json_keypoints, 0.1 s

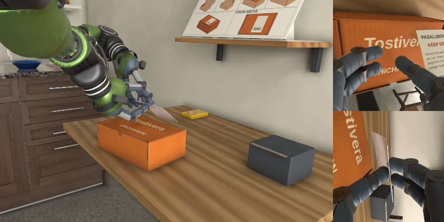R 431 -47 959, 95 -2 -31, 31 0 95, 0, tips 0 -6 144, 12 7 146, -12 8 146. L 488 56 940, 0 -41 -91, -1 -91 41, 16, tips 0 17 145, 12 -16 146, -12 -16 146. Base. Camera -58 -572 1135, 71 65 -26, 68 -73 3
{"right": {"points": [316.9, -44.5, 996.5, 427.6, -46.6, 949.3, 433.9, -46.6, 968.3], "thumb": [0.0, -6.4, 144.3], "index": [11.5, 7.4, 146.0], "middle": [-11.5, 8.1, 146.1]}, "left": {"points": [487.7, 105.2, 1049.4, 488.0, 40.0, 947.1, 488.2, 72.6, 932.6], "thumb": [0.0, 17.1, 145.4], "index": [11.5, -15.8, 146.3], "middle": [-11.5, -15.6, 146.2]}, "base": [0.0, 0.0, 0.000]}

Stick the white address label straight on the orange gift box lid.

{"right": {"points": [307.8, -17.2, 994.9, 418.5, -16.9, 947.7, 424.8, -16.8, 966.8], "thumb": [0.0, -2.5, 142.8], "index": [11.5, 4.3, 144.5], "middle": [-11.5, 3.1, 144.1]}, "left": {"points": [487.8, 105.7, 1049.3, 488.1, 40.1, 947.1, 488.3, 73.2, 932.3], "thumb": [0.0, 17.4, 145.5], "index": [11.5, -16.2, 146.3], "middle": [-11.5, -16.5, 146.2]}, "base": [0.1, 0.0, 0.000]}
